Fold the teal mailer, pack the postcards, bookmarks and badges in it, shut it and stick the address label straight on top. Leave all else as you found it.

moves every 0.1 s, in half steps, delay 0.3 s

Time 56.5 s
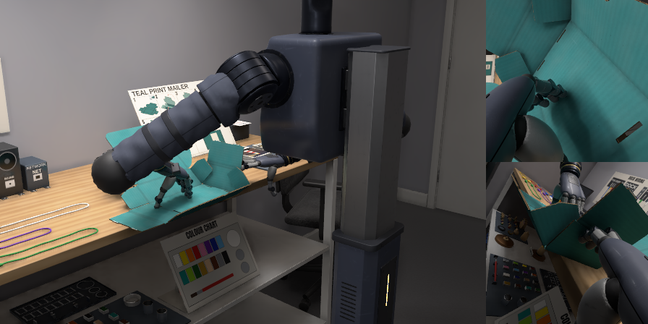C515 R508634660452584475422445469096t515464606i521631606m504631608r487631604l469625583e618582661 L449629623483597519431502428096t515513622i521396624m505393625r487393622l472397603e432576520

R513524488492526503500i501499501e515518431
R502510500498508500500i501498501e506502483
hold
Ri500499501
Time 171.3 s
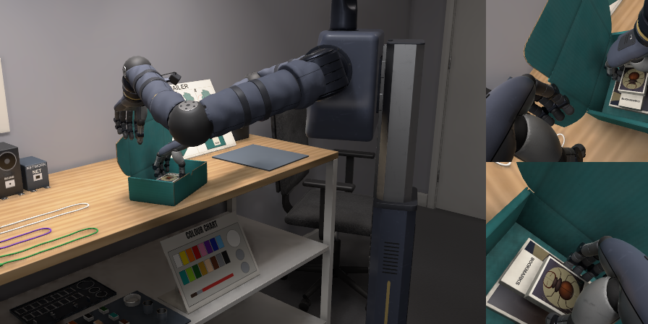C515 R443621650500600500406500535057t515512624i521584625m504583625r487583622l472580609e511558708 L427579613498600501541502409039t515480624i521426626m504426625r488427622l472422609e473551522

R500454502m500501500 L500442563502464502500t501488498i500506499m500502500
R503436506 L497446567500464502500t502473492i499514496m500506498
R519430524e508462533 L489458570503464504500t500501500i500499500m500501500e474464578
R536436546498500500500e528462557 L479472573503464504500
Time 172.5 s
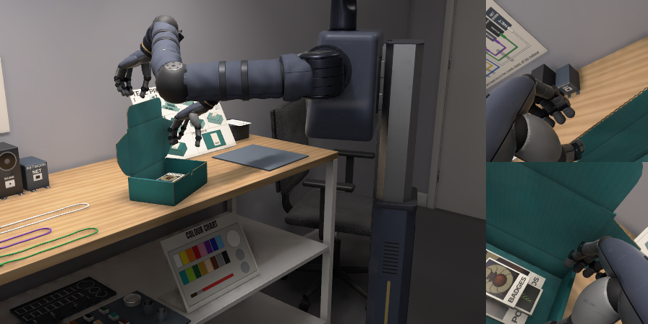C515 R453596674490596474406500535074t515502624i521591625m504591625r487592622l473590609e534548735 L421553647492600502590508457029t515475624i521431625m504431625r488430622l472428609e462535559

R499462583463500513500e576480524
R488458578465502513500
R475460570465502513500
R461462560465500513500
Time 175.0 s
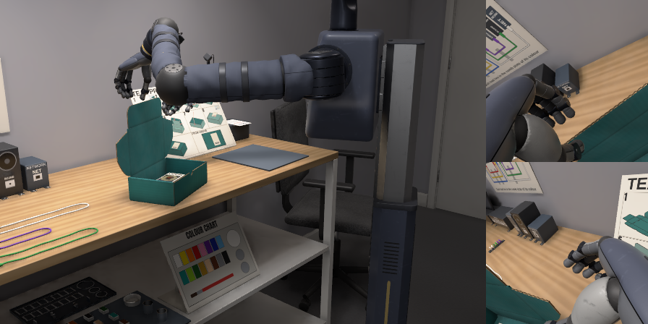C515 R443576706472557423406501535070t515504624i521589625m504589626r487589622l473586610e559547746 L421557646492600503590508457029t515475624i521431625m504431625r488430622l472428609e462536559

Rt500510500i500495500m500494500r500495500l499495500 L502506500
Rt500504500i500494500m500495500r500495500l500495500
Rt500503500 L500500500
Rt500502499m500498499
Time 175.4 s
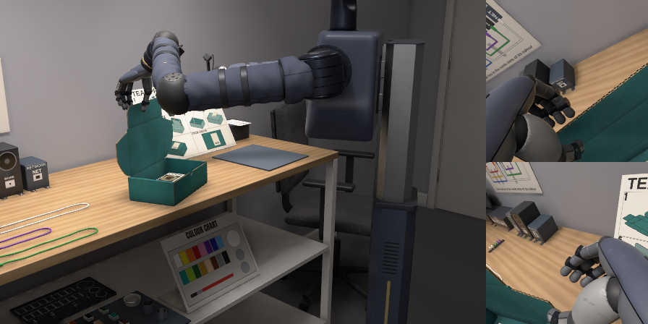C515 R443576706472557423406501535039t515518625i521573626m504573626r487573622l472575609e559547746 L421564646492600503590509457029t515475624i521431625m504431625r488430622l472428609e462541558

Rt501513497i500493498m500496498
Rt500502500i500500499m500499500
Ri500501500
R500500500
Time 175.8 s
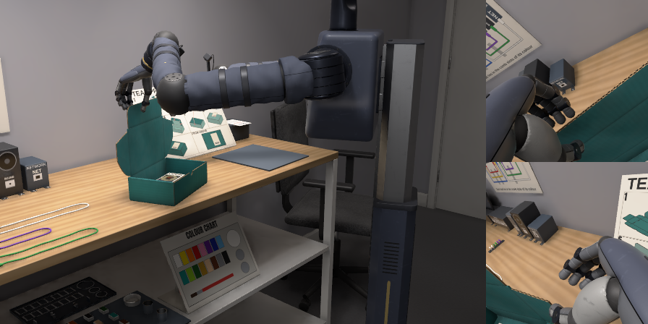C515 R443576706472557423406501535031t515524624i521569626m504570625r487570622l473572609e559547746 L421564646492600503590509457029t515475624i521431625m504431625r488430622l472428609e462541558

hold
Rt500499500
hold
Lt500496500i500504500m500505500r500505500l500505500
hold
Li500504500m500505500r500506500l500505500
Lt500497500i500504500m500505500r500506500l500505500
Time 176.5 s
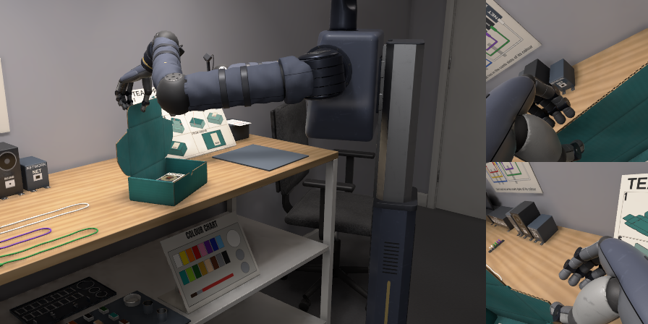C515 R443576706472557423406501535029t515525624i521569625m504569625r487570622l473572609e559547746 L421564646492600503590509457029t515475624i521431625m504431625r488430622l472428609e462541558

Lt500497500i500504500m500505500r500505500l500505500
Li500505500m500505500r500506500l500505500
Lt499497500i500505500m500505500r500506500l500505500
Lt499497500i500505500m500505500r500506500l500506500
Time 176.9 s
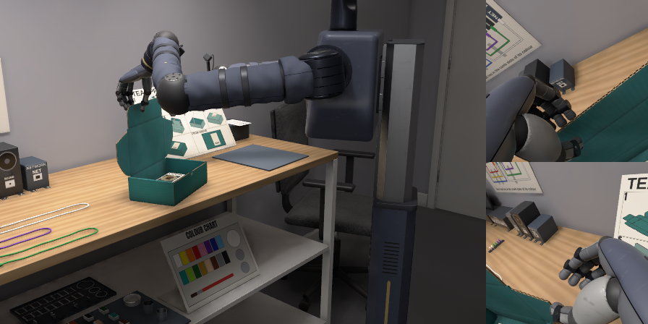C515 R443576706472557423406501535029t515525624i521569625m504569625r487570622l473572609e559547746 L421564646492600503590509457020t515471624i521436625m504437625r488437622l472434609e462541558

Lt500497500i500505500m500505500r500506500l500506500
Lt500496500i500505500m500506500r500505500l500506500
Lt500496500i500505500
Lt500496501i500505500
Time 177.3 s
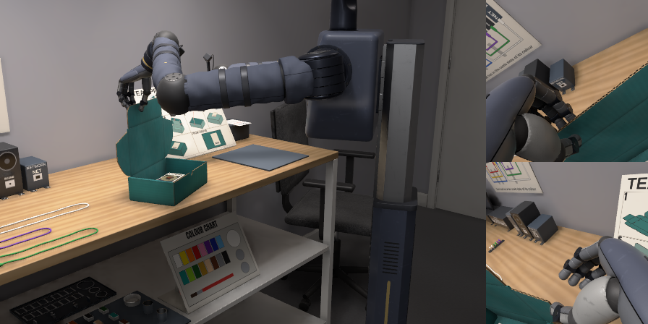C515 R443576706472557423406501535029t515525624i521569625m504569625r487570622l473572609e559547746 L421564646492600503590509457010t515468624i521442625m504444626r488444622l472441609e462541558

Lt500496500
Lt501492497i499505498m500503498r500504500l500505500
Lt503475489i499513494m501508496
Lt505462478i498521488m501512493
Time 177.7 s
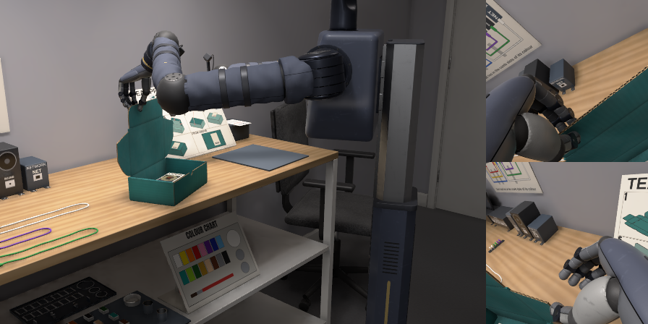C515 R443576706472557423406501535029t515525624i521569625m504569625r487570622l473572609e559547746 L421564646492600503590509457002t515464624i521447626m504449626r488449622l472446609e462541558

Lt506460475i498522487m501513493r501508496
Lt506460476i497523488m500514493
Lr502509495
Li498524487
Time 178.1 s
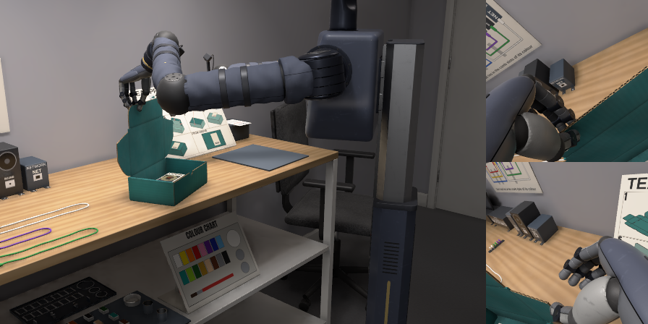C515 R443576706472557423406501535029t515525624i521569625m504569625r487570622l473572609e559547746 L421564646492600503590508457000t515461624i522449625m505450625r487451623l472451609e462541558

Lr502507496
hold
hold
hold
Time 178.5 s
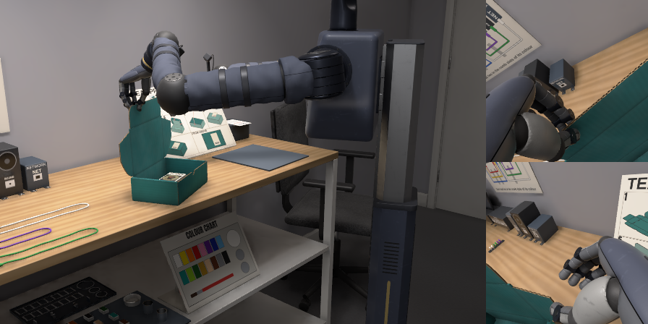C515 R443576706472557423406501535029t515525624i521569625m504569625r487570622l473572609e559547746 L421564646492600503590509456000t516461623i521449625m505450626r486452622l472452609e462541558

L508500497503498508500
L519502493509498521500
L529504488513500535500
L533510488515500540500
L532516486516500546500
L533524488519500552500e518550455
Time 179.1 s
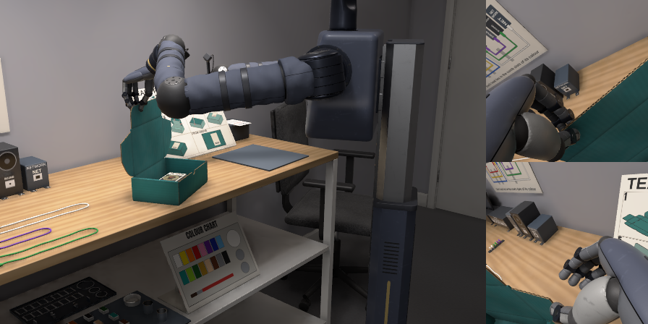C515 R443576706472557423406501535029t515525624i521569625m504569625r487570622l473572609e559547746 L423564646482598507588519457000t516461623i521449625m505451626r486452622l472452609e463543555

L531534488521498556500t504461477m500514492r503508496e521556461
L529542488521498554500
L523550489519498552500t506462477m500514492r502507497
L515560490519498554500
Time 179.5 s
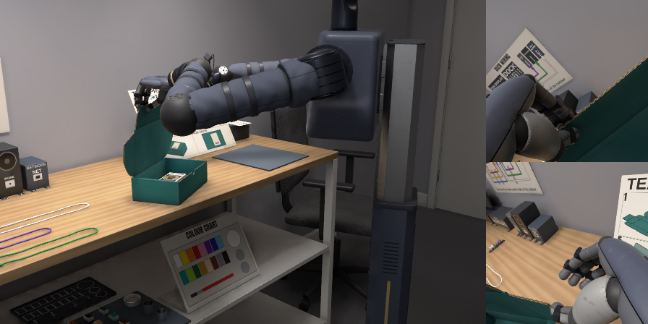C515 R443576706472557423406501535029t515525624i521569625m504569625r487570622l473572609e559547746 L429565644448583520574555462000t516460623i521448626m505450626r486451622l472452609e465551545

L509566493519498554500e535570489
L503568494519500552500e532560500
L499560496521500552500t505463477r502509496l501501499e526552513
L497558496521500550500e523548525
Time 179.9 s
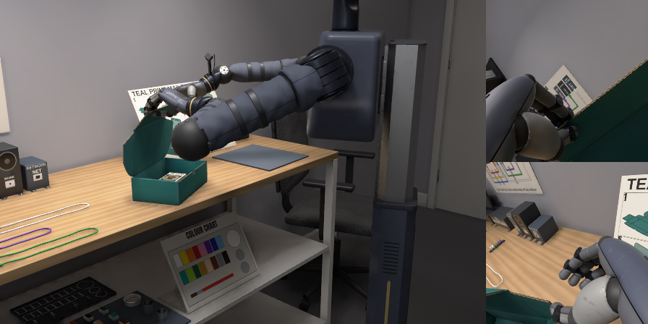C515 R443576706471557423406501535029t515525624i521569625m504569625r487570622l473572609e559548746 L434569642420552530545585473000t516458623i521446626m505448627r486450623l472451609e471564540

L496554499518500546500e519542534
L492548499515500540500t505461475i498524488m500514492r503508496e515536540
L490542501512500533500e511528541
L486538502511500525500e509522541
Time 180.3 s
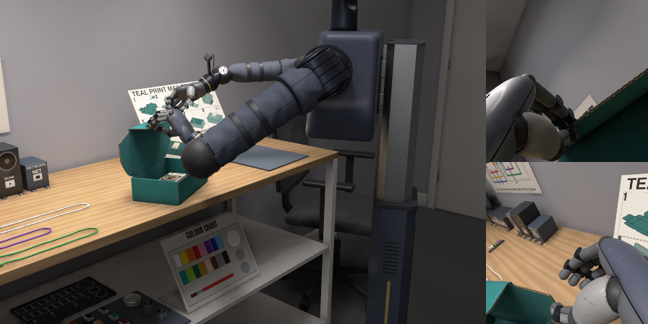C515 R443576706471557423406501535029t515525624i521569625m504569625r487570622l473572609e559547746 L435578642407513535509599487000t516460623i521448625m505448626r486450623l473452608e476575542

L488530502508500515500r501507497
L492520499503498506500
L496514499
L496512499499500496500
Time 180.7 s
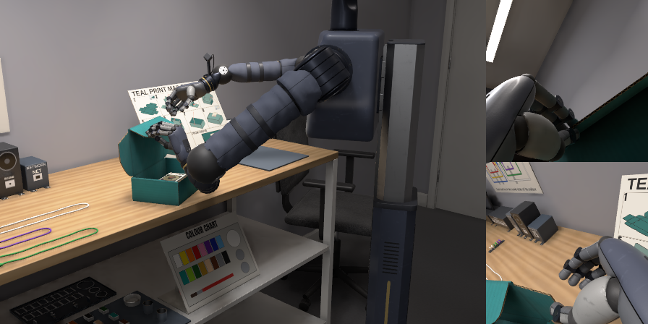C515 R443576706472557423406501535029t515525624i521569625m504569625r487570622l473572609e559547746 L433584642407487535485599496000t516460623i521448626m503448626r487450623l473453608e479580550

hold
hold
L498502500500500500500
hold
Lt506459474
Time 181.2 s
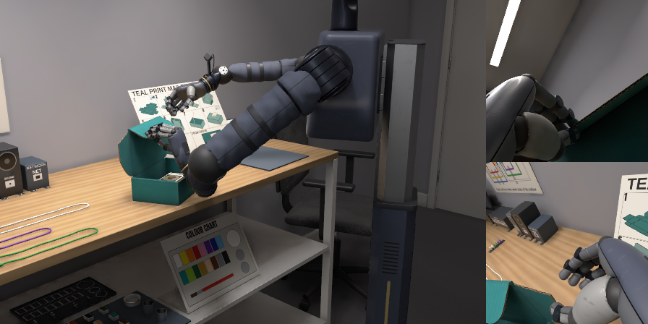C515 R443576706471557423406501535029t515525624i521569625m504569625r487570622l473572609e559547746 L433584642408484535482598497000t515460623i521448626m503448626r486450623l473453608e479581552

hold
L500500500500500500500
hold
hold
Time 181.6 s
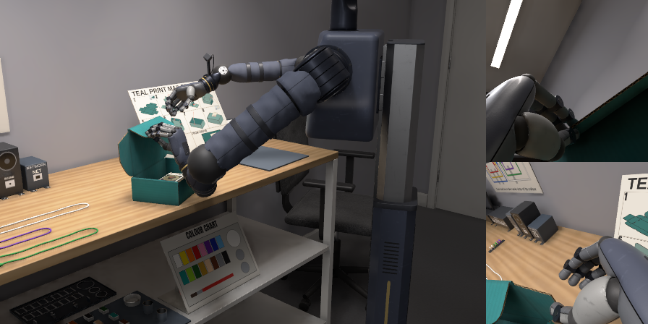C515 R443576706472557423406501535029t515525624i521569625m504569625r487570622l473572609e559547746 L433583642408483535481598497000t515460623i521448626m503449626r486450623l473452608e479581553

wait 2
Lt503477490i499512495m501507497r501503498
Lt501500500i500501500m500501500r500501500
Lt500501500i500499500m500499500r500498500l500498500
Lt500502500i500497500m500497500r500497500l500497500
Lt500503499i500496499m500496499r500495500l499496500
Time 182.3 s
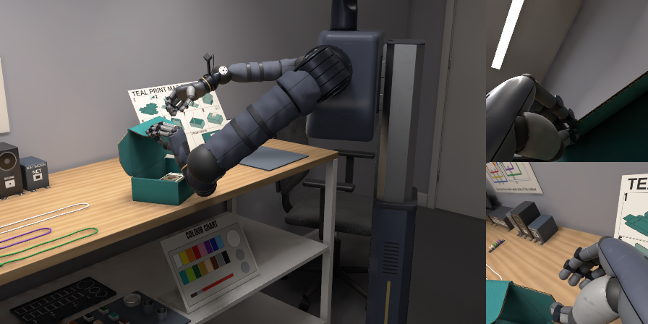C515 R443576706472557423406501535029t515525624i521569625m504569625r487570622l473572609e559547746 L434583642408482535480598497000t515461624i521448626m503448626r486450623l473452608e479581552

Lt500507500i500491500m500491499r500491499l499488501
Lt500514500i500483499m501486499r501480498l499480501
L498502500t500510501i500485498m501484498r502481498
Li500489498m502487498r502488498
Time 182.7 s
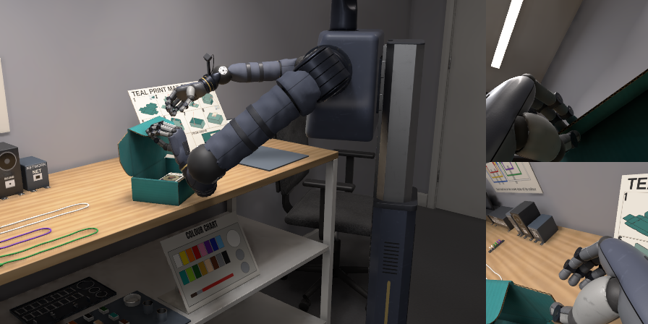C515 R443576706472557423406501535029t515525624i521569625m504569625r487570622l473572609e559547746 L434583642408483535480598497004t515463624i521444626m502445626r486446623l473450608e479581552

Lm502493498r501499500l501496500
L506504497499500496500i500499500m501500500r500503501l501498500
L517512492499500492500i500504501m500505501r500504501
L530516486i500506501m499506501
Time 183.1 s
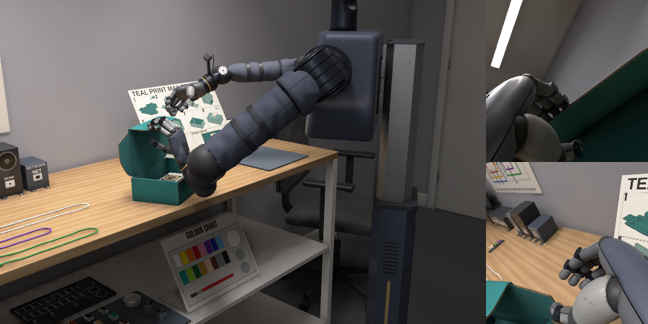C515 R443576706472557423406501535029t515525624i521569625m504569625r487570622l473572609e559547746 L433583642408483535481598497035t515475624i521425624m504426624r488426621l471429609e479581552

L546510480i500507501m499505501r500503500
L540496468500500488500i500506500m500504500r500503500
L514480456499504464500i500505500m500504500r500501500
L493470446501506445500i500504500e497462414
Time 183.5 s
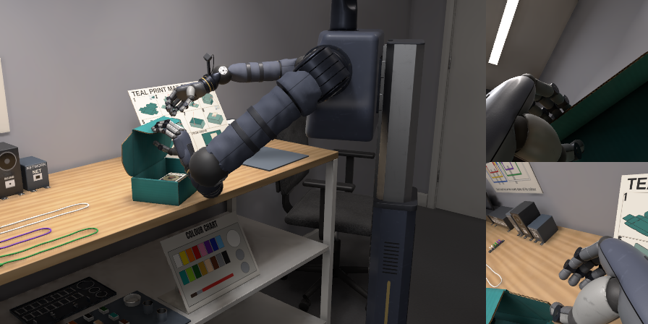C515 R443576706472557423406501535029t515525624i521569625m504569625r487570622l473572609e559547746 L438586640407486535484599497033t515475624i521427625m504428625r488429622l472428609e480582550

L486466443500506439500r500499500e496450412
L483468446500506439500e499446415
L477472447500508441500m500499500e503442419
L473478447500508441500i500500499e504434423
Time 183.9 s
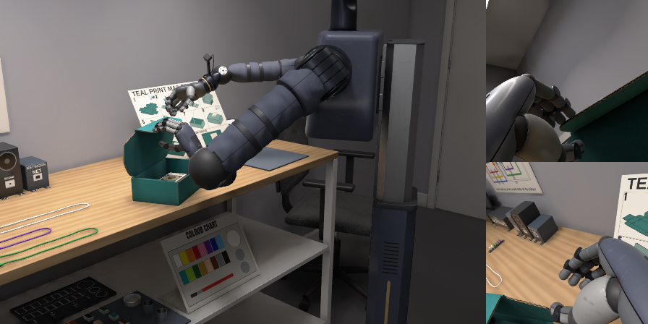C515 R443576706472557423406501535029t515525624i521569625m504569625r487570622l473572609e559547746 L441583633408508537507600497029t515475624i521432626m504432625r488431622l472428609e481579537

L469480448500508439500i500498500m500498500e506426427
L465484448500508439500e511422432
L463486450502510439500e516418437
L458492457507514443500
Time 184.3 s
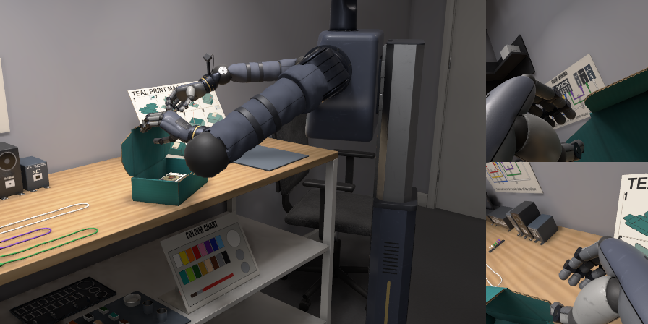C515 R443576706472557423406501535029t515525624i521569625m504569625r487570622l473572609e559548746 L436579620425551542554584494028t515475624i521433625m504431625r488430622l472428609e481567520

L449498464515522448500
L444502471522524451500
L446500475523522457500
L451502478519520461500e497444492
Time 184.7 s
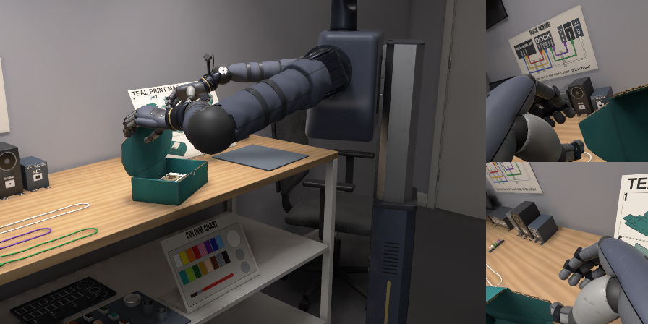C515 R443576706472557423406501535029t515525624i521569625m504569625r487570622l473572609e559547746 L430577612452573548580559490030t515475624i521431626m504430625r488430622l472428609e484550506

L464502489514516472500
L475498497510510483500
L487504506508508485500
L487504508506508487500
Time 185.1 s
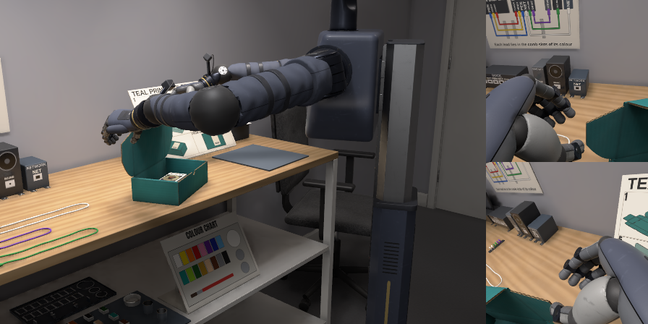C515 R443576706472557423406501535029t515525624i521569625m504569625r487570622l473572609e559548746 L419577607489575566594530482030t515475624i521431626m504430625r488430622l472428609e487540501

L487504508506508487500
Re500500500 L482502504506506487500e483464520
L482502502504504487500e488498514
L483502506506506485500e489530511
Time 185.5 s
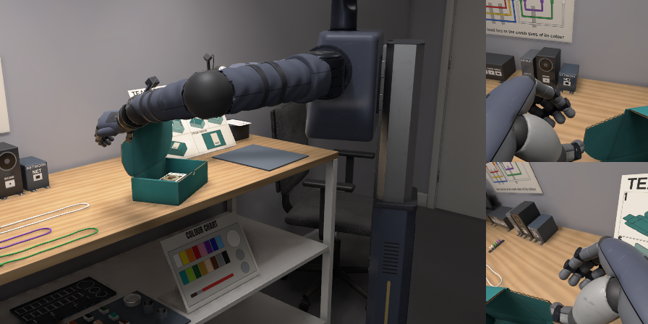C515 R443576706472557423406501535029t515525624i521569625m504569625r487570622l473572609e559547746 L416578608500572570595522477030t515475624i521431626m504430625r488430622l472428609e484533504

L479506511509512479500e485556520
L474504516513514476500
L472506518515516474500
L480502515512512480500
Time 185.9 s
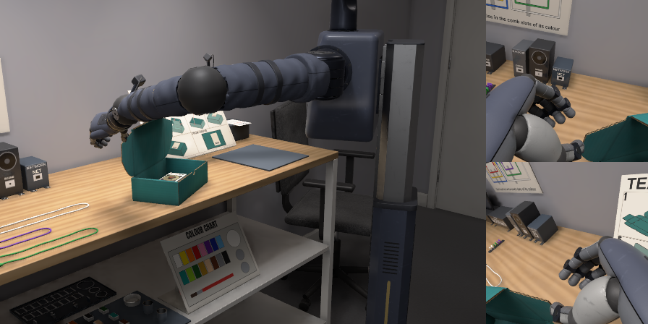C515 R443576706472557423406501535029t515525624i521569625m504569625r487570622l473572609e559548746 L412578609512567573596512473030t515475624i521431626m504430625r488430622l472428609e481531507

L491500507
L500498502
hold
hold
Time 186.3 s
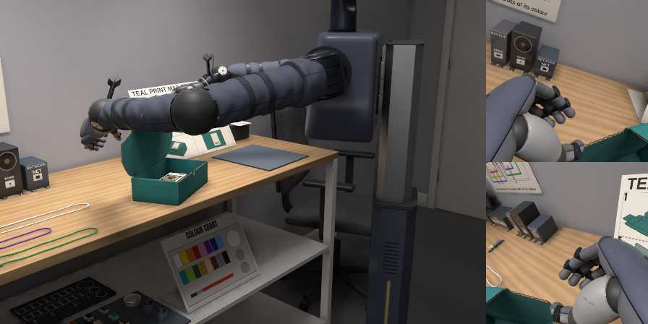C515 R442576706472557423406501535029t515525624i521569625m504569625r487570622l473572609e559548746 L408578613529558576593500465030t515475624i521431626m504430625r488430622l472428609e477543514

R496510488500498502500 L515512508501496504500
R492522471503496504500 L539530523503490508500
R492530457503494506500 L547538534503490508500
R492530453503492508500 L531530536
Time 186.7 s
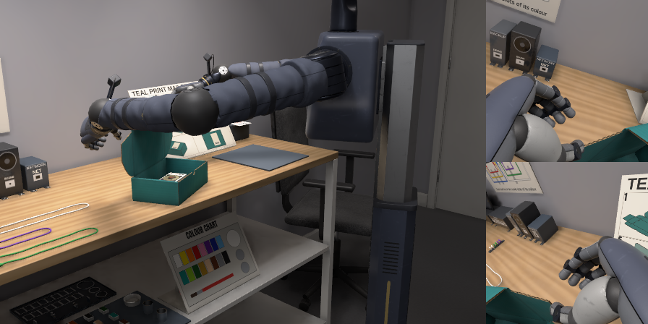C515 R443576706471557423406501535029t515525624i521569625m504569625r487570622l473572609e559548746 L408578613528558577594500465030t515475624i521431626m504430625r488430622l472428609e476543514

R490530457501494506500 L514522532
R487528463501498504500 L505518524
R488524469 L502510514
R493516477
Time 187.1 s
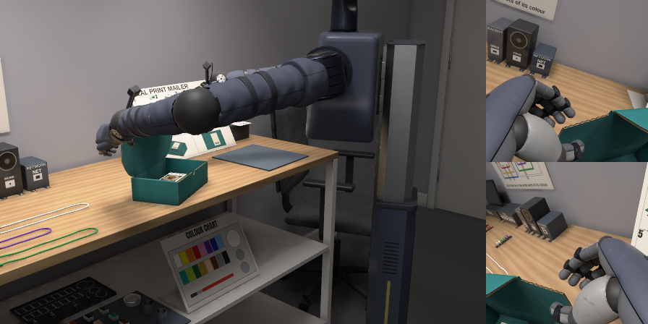C515 R441582697473558423405496530029t515524624i521569625m504569625r487570622l473572609e556551744 L416585620522558579595505470030t515475624i521431626m504430625r488430622l472428609e477542513

R496508486
hold
hold
hold
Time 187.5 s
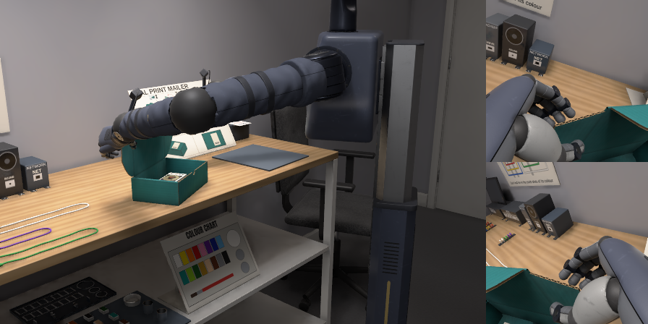C515 R439587691473557423405495530029t515524624i521569625m504569625r487570622l473572609e552554743 L416587622522558579595505470030t515475624i521431626m504430625r488430622l472428609e476543515

hold
Rt500505500i500496500m500495500r500494500l500495500 Lt500495500i500506500m500505500r500506500l500505500
hold
Ri500496500m500495500r500494500l500495500 Lt500495500i500506500m500505500r500506500l500505500
Rt500504500i500496500m500495500r500494500l500495500 Lt500496500i500507500m500505500r500506500l500506500
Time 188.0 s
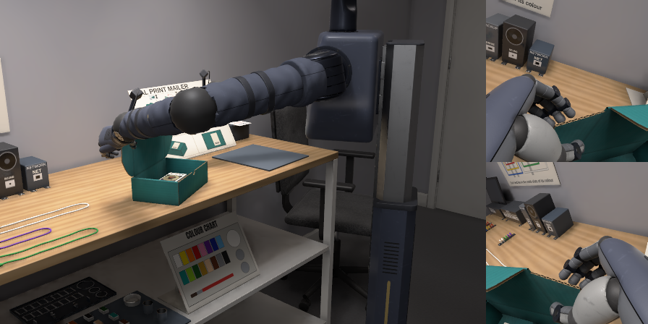C515 R438587691472557423405495530029t515524624i521569625m504569625r487570622l473572609e552554742 L416587622522558579595505470030t515475624i521431626m504430625r488430622l472428609e476543515

Rt500504500i500496500m500495500r500494500l500495500 Lt500496500i500506500m500505500r500506500l500506500
Rt500504500i500495500m500495500r500494500l500495500 Lt500496500i500507500m500505500r500506500l500506500
Rt500504500i500495500m500495500r500494500l500495500 Lt499496500i500507500m500506500r500506500l500506500
Rt500504500i500495500m500495500r500494500l500495500 Lt499495500i500507500m500506500r500506500l500506500
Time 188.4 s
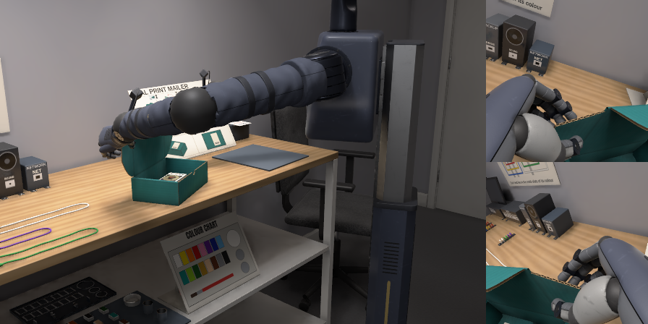C515 R438587691472557423405495530019t515530624i521564625m504563625r487563622l472566609e552554742 L416587622522558579595505470017t515470624i521438626m504437625r488438622l472434610e476543515

Rt500504500i500495500m500494500r500494499l500495500 Lt500495500i500502499m500506500r500506499l501506500
Rt500504500i500495500m500494500l500495500 Lt500495500m500506500l501505500
Rt500504500i500495500l500495500 Lt500498499i500503499m500501499r500504500l500505500
Rt500501500i500498500m500499500r501499500l500494500 Lt501492497i499508498m500501498r500501499l500505500
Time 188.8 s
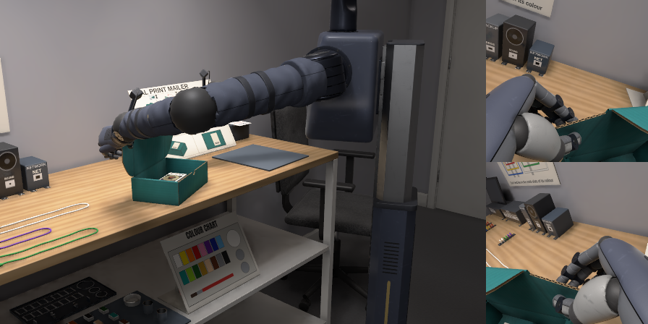C515 R438587691472557423405495530007t515535624i521558625m504556626r487555622l472559609e552554742 L416587622522558579595505470005t515465625i521446626m504444626r488445622l472442610e476543515

Rt501507497i500497498m500498498r501499500 Lt502486495i499511497m501502498r500502499
Rt501514494i499495497m500496497r501498499 Lt502482493i499511496m501503498r500503499
Rt502517493i499493497m500495497 Lr500502499
Lm500503499r501503499
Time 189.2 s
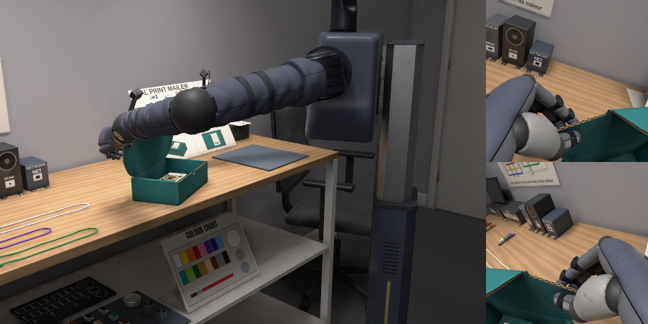C515 R438587691472557423405495530001t515537625i521553626m504552626r487552622l472553609e552554742 L416587622522558579595505470000t515463625i521448626m504447625r487449622l472449610e476543515

Li498511496
hold
Rt501515495
hold
hold
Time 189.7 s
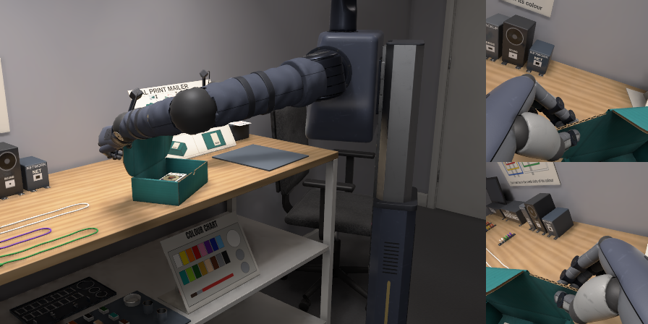C515 R438587691472557423405495530000t515539623i521553625m503552625r488552621l472550609e552554742 L416587622522558579595505470000t515461624i522448626m504448625r488449622l472451610e476543515

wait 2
Le504514499
Le508526497
Le510532497
Le510538499
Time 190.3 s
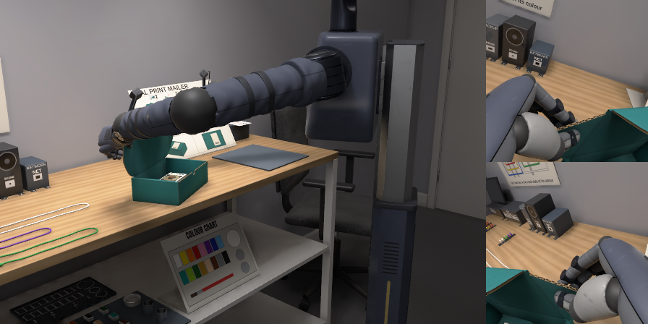C515 R438587691472557423405495530000t515539624i521553625m503552625r488552621l472550609e552554742 L416587622522558579595505470000t515462624i521449626m504448625r488449622l472451610e476543515

Le510538501
Le512544502
Le513546504
Le513546506
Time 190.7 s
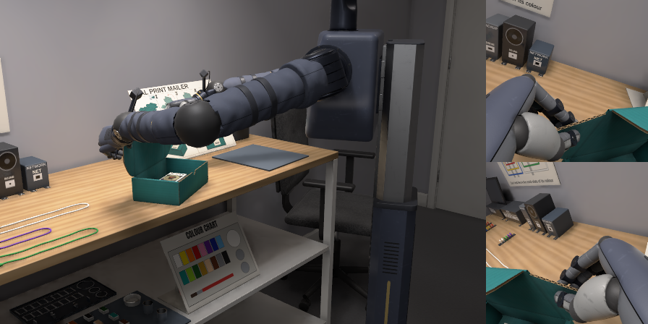C515 R438587691472557423405495530000t515539624i521553625m503552625r488552621l472550609e552554742 L416587622522558579595505470000t515462624i521449626m504448625r488449622l472451610e478549514

Le515546508
Le516548512
Le516548514
Le516550518
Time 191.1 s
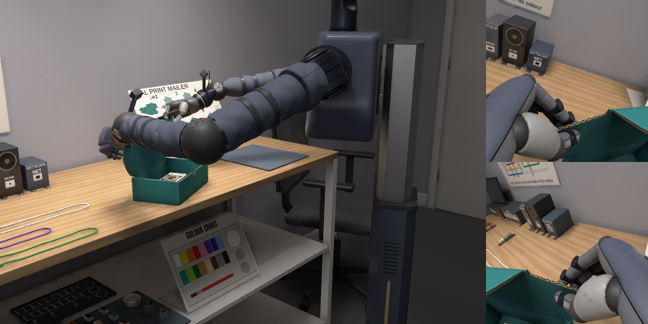C515 R438587691472557423405495530000t515539624i521553625m503552625r488552621l472550609e552554742 L416587622522558579595505470000t515462624i521449626m504448625r488449622l472451610e480558515

Le517552522
R502500500500506498500m501494497 L502500500500496500500e516540514
R506500499500514498500 L506500499502486500500
R508502497500520500500e513486508 L510502497502480500500
